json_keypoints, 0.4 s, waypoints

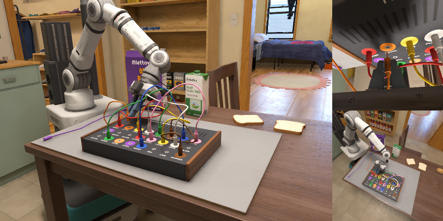R 626 -42 105, 2 -66 -75, 100 4 -1, 10. Base. Camera 1381 -498 392, -74 61 -30, 64 77 -3
{"arm": {"points": [623.6, 38.0, 195.1, 611.2, -42.4, 105.6, 641.6, -41.2, 105.4]}, "base": [0.0, 0.0, 0.000]}

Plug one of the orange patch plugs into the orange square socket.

{"arm": {"points": [625.2, 36.7, 187.1, 617.7, -43.5, 97.5, 638.1, -42.7, 97.4]}, "base": [-0.2, 0.0, 0.000]}
